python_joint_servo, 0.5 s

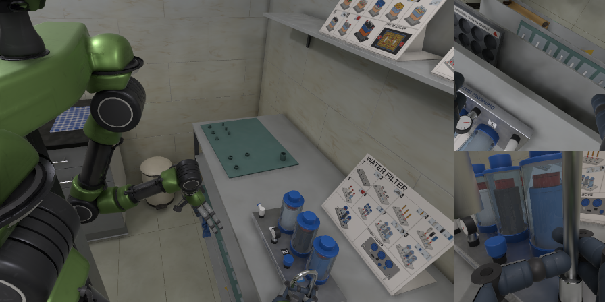R joints -3 14 63 88 -94 -11, 591 27 96, 54 84 -5, 84 -54 -3, 0, tips 0 25 119, 12 31 146, -12 32 145. L joints 6 -32 144 -23 -109 -63, 302 255 104, 40 -17 -90, -51 78 -37, 126, tips 0 75 145, 12 -74 147, -12 -74 147. Torso joints 695. Base. Camera 331 -444 883, 4 83 -56, 100 -2 4
right.servo_j([-0.047, 0.238, 1.095, 1.537, -1.649, -0.188])
right.gripper.move(0.000)
right.move_thumb(0.000, 0.025, 0.119)
right.move_index(0.012, 0.031, 0.146)
right.move_middle(-0.012, 0.032, 0.145)
left.servo_j([0.104, -0.557, 2.511, -0.401, -1.902, -1.108])
left.gripper.move(0.126)
left.move_thumb(0.000, 0.075, 0.145)
left.move_index(0.012, -0.074, 0.147)
left.move_middle(-0.012, -0.074, 0.147)
torso.move(0.695)
base.move(0.000, 0.000, 0.000)

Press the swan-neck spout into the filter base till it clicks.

right.servo_j([-0.047, 0.240, 1.092, 1.534, -1.648, -0.193])
right.move_thumb(0.000, 0.033, 0.111)
right.move_index(0.012, 0.031, 0.147)
right.move_middle(-0.012, 0.031, 0.147)
left.servo_j([0.104, -0.558, 2.510, -0.401, -1.899, -1.107])
